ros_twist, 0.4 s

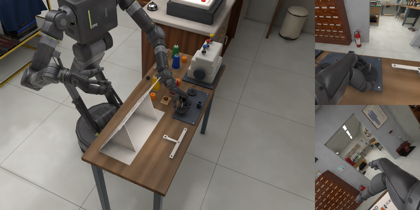R 503 -353 486, 46 88 -7, 89 -46 6, 96, tips 15 -12 123, 21 106 124, 4 106 125, -13 107 122, -28 104 102. L 635 76 43, 38 -43 -82, -75 -67 0, 34, tips 16 -13 124, 15 -79 125, 6 -45 63, -10 -43 56, -22 -42 51. Base. Camera 1235 -917 1240, -43 55 -71, 77 64 3

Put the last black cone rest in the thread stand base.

right_twist: {linear: {x: 0.000, y: 0.000, z: 0.000}, angular: {x: 0.00, y: 0.00, z: 0.00}}
right_gripper: {position: 0.096}
right_thumb: {thumb_x: 0.000, thumb_y: 0.000, thumb_z: 0.000}
right_index: {index_x: 0.000, index_y: 0.000, index_z: 0.000}
right_middle: {middle_x: 0.000, middle_y: 0.000, middle_z: 0.000}
right_ring: {ring_x: 0.000, ring_y: 0.000, ring_z: 0.000}
right_little: {little_x: 0.000, little_y: 0.000, little_z: 0.000}
left_twist: {linear: {x: 0.000, y: -0.001, z: -0.043}, angular: {x: 0.00, y: 0.00, z: 0.00}}
left_gripper: {position: 0.019}
left_thumb: {thumb_x: 0.000, thumb_y: 0.000, thumb_z: 0.000}
left_index: {index_x: 0.000, index_y: 0.000, index_z: 0.000}
left_middle: {middle_x: 0.000, middle_y: 0.000, middle_z: 0.000}
left_ring: {ring_x: 0.000, ring_y: 0.000, ring_z: 0.000}
left_little: {little_x: 0.000, little_y: 0.000, little_z: 0.000}
cmd_vel: {linear: {x: 0.000, y: 0.000}, angular: {z: 0.000}}
